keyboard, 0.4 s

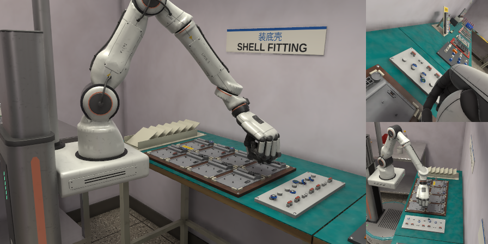R 287 409 1100, 1 100 -1, 79 -2 -62, 0, tips 24 57 155, 27 74 157, 9 61 101, -14 57 90, -30 56 81. Base. Camera 456, 0 23 97, 100 -2 0

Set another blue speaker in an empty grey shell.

> a5 s62 e12 z17 thumb 0 -17 2 index -2 21 1 middle 0 0 4 ring 0 0 2 little 0 0 2
